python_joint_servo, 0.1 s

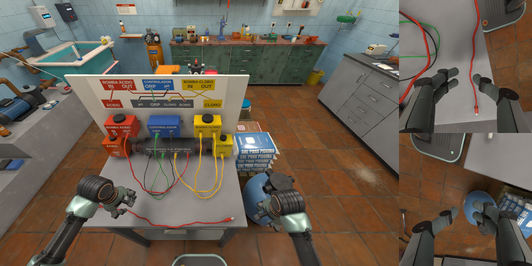R joints -23 12 128 6 -101 -13, 304 -288 65, 7 -8 -99, 94 34 3, 25, tips 0 -22 146, 12 21 147, -12 20 147. L joints -18 31 126 30 -98 -2, 342 315 94, 10 -2 -99, -93 35 -10, 25, tips 0 22 146, 12 -21 147, -12 -21 147. Torso joints 859. Base. Head 0 46. Camera 132 1 762, 70 0 -72, 0 -100 0
right.servo_j([-0.395, 0.214, 2.231, 0.113, -1.767, -0.235])
right.gripper.move(0.025)
right.move_thumb(0.000, -0.022, 0.146)
right.move_index(0.012, 0.021, 0.147)
right.move_middle(-0.012, 0.020, 0.147)
left.servo_j([-0.305, 0.542, 2.200, 0.519, -1.707, -0.043])
left.gripper.move(0.025)
left.move_thumb(0.000, 0.022, 0.146)
left.move_index(0.012, -0.021, 0.147)
left.move_middle(-0.012, -0.021, 0.147)
torso.move(0.859)
base.move(0.000, 0.000, 0.000)
head.move(0.002, 0.799)

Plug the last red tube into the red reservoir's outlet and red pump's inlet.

right.servo_j([-0.399, 0.319, 2.235, 0.219, -1.793, -0.065])
right.gripper.move(0.026)
right.move_index(0.012, 0.021, 0.146)
right.move_middle(-0.012, 0.021, 0.147)
left.servo_j([-0.250, 0.524, 2.096, 0.464, -1.752, 0.011])
left.move_index(0.012, -0.020, 0.147)
